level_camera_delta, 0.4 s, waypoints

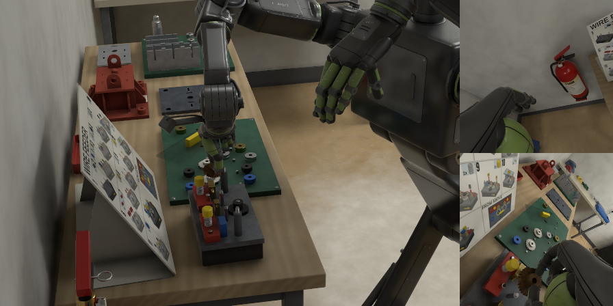R -59 761 1354, 12 99 2, -23 1 97, 7, tips 18 31 107, 18 61 108, 6 44 65, -10 41 58, -21 40 53. L 170 487 1065, 0 100 0, 85 0 53, 96, tips 15 12 123, 21 -106 124, 4 -106 125, -13 -107 122, -28 -104 102. Base. Camera 1766, -2 47 88, 100 4 0

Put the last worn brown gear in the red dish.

R444492580498491504493t500503499i501497499m500500501r499502501l501499500 L499500501 B500500500
